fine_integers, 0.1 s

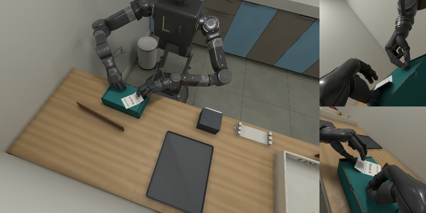R 569 -113 948, -2 30 -96, 76 63 18, 0, tips 16 42 124, 24 51 125, 6 48 124, -10 42 60, -22 40 54. L 583 4 963, 65 -50 -57, -45 35 -82, 21, tips 13 -25 126, 24 -61 126, 6 -61 125, -10 -40 66, -21 -39 60. Base. Camera 1041 266 1772, -47 -14 -87, -39 92 7
56941,-11318,94820,-12346,-27012,-3931,0,1605,4160,12351,2385,5063,12543,572,4784,12366,-977,4174,5991,-2173,4023,5447,58262,391,96334,-10900,22223,-11563,2070,1296,-2503,12564,2383,-6085,12550,579,-6060,12517,-975,-4039,6557,-2143,-3914,5968,0,0,0

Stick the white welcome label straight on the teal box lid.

56844,-11317,94388,-12324,-26951,-3859,0,1604,4384,12272,2328,4806,12438,598,4841,12448,-980,4172,5991,-2085,4089,5382,58299,273,95827,-10935,22252,-11524,2299,1497,-2553,12564,2383,-5785,12550,629,-5812,12516,-976,-4049,6498,-2085,-3898,5925,20,12,0
